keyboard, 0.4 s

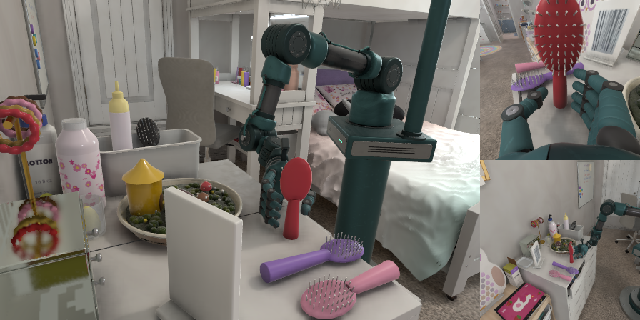R 118 332 612, 6 16 -98, -100 0 -6, 41, tips 0 -31 144, 35 29 147, 12 29 147, -12 29 147, -35 29 147. Camera 384, 1 35 94, 100 -3 0

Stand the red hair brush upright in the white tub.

> a2 r27 w32 i9 e1
